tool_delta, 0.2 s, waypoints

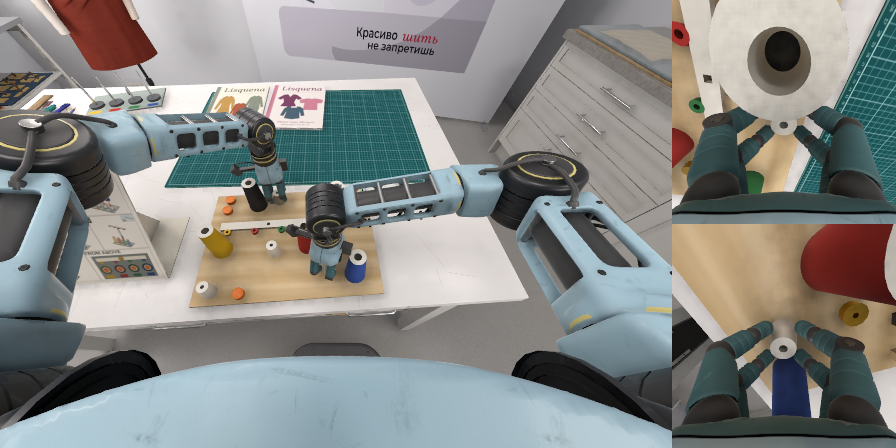R -18 520 218, 0 100 0, 32 0 95, 21, tips 19 -19 131, 19 19 131, -19 19 131, -19 -19 131. L -176 519 438, 0 100 0, -22 0 97, 22, tips 19 19 131, 19 -19 131, -19 -19 131, -19 19 131. Base. Head 0 57. Camera 562, 0 84 54, 100 0 0

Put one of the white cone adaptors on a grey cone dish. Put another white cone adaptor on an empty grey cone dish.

R500500502500500500501t500500500i500500500m500500500r500500500 L500500502500500500500t500500500i500501500m500500500r500500500 B500500500
